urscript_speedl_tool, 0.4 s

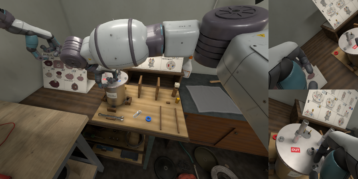R -144 352 460, 0 100 1, 69 0 72, 11, tips 24 36 133, 26 80 135, 9 55 93. L -410 203 487, -1 100 0, -38 0 -93, 11, tips 24 -36 133, 26 -80 135, 9 -54 93. Base. Head 11 40. Camera 574, 0 64 77, 100 0 0

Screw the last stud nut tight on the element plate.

speedl(in_tool([0.000, 0.007, -0.003, 0.00, 0.00, 0.00]), a=5) # right
rq_move(246) # right
set_thumb([0.000, 0.012, 0.000]) # right
set_index([0.001, -0.012, 0.000]) # right
set_middle([0.000, 0.000, 0.000]) # right
speedl(in_tool([0.000, 0.000, 0.000, 0.00, 0.00, 0.00]), a=5) # left
rq_move(232) # left
set_thumb([0.000, 0.000, 0.000]) # left
set_index([0.000, 0.000, 0.000]) # left
set_middle([0.000, 0.000, 0.000]) # left
set_base([0.000, 0.000, 0.000])
set_head([0.00, 0.00])
